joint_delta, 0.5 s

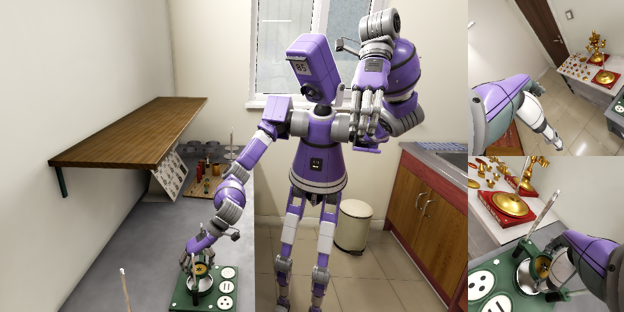R joints 66 22 -37 68 4 -85 71, 631 -278 87, 0 -2 -100, 65 -76 2, 57, tips 16 11 124, 24 82 125, 6 83 125, -10 43 55. L joints 131 12 -42 54 48 -113 26, 586 121 620, 0 0 -100, -100 0 0, 96, tips 15 12 123, 21 -106 124, 4 -106 125, -13 -107 122. Torso joints 471. Base. Camera 1240 104 783, -85 -36 -38, -39 92 0

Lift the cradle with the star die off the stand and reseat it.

R500500500500500500500503t500498500i500502500m500502500r500500500 L500500500501500499500500 B500500500
